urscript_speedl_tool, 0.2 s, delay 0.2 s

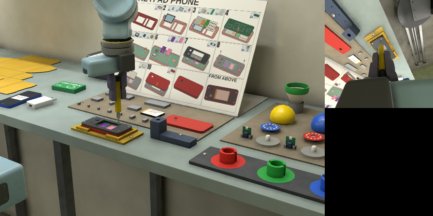R -98 317 984, -1 100 0, -83 -1 -56, 12. Base. Camera 421, -1 34 94, 100 2 0

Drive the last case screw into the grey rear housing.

speedl(in_tool([-0.012, 0.000, 0.000, -0.03, -0.02, -2.14]), a=5)
rq_move(255)
set_base([0.000, 0.000, 0.00])
